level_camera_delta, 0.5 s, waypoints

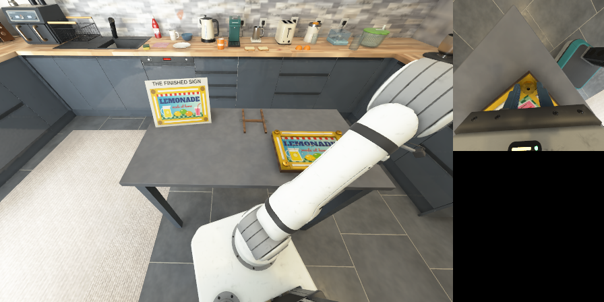R 586 539 379, 0 100 0, -60 0 -80, 34. Base. Head -18 50. Camera 595, 0 77 64, 100 0 0

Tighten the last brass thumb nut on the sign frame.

R500500500500378501500 B500500500
